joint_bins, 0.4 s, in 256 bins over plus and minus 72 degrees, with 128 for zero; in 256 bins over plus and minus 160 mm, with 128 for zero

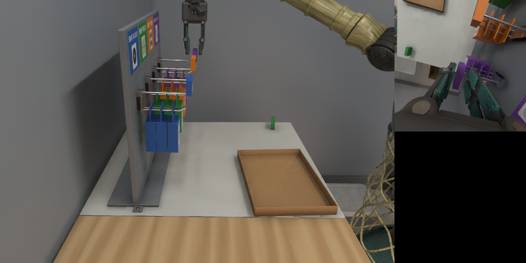R joints 146 57 39 88 -65 -91 -36, 732 -536 313, 1 -3 -100, 81 -59 3, 29. Torso joints 555. Camera 1418 489 522, -52 -76 -38, -83 56 -1

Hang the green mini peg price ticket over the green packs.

134 128 128 129 130 123 130 67 127
